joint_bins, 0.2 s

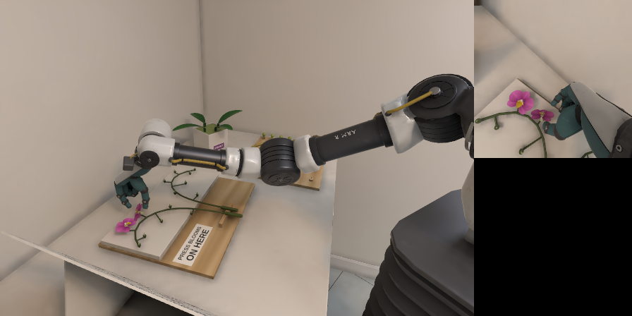R joints 43 43 57 24 -75 22, 523 -632 864, -8 12 -99, 72 -68 -14, 23, tips 15 20 124, 15 73 126, 7 43 74, -9 40 66, -22 39 59. Torso joints 306. Base. Camera 592 32 1333, -46 -76 -46, -86 51 2

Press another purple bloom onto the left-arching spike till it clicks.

132 129 128 127 125 127 60 128 128 128 128 127 128 128 128 128 128 128 128 128 128 128 128 128 128 128
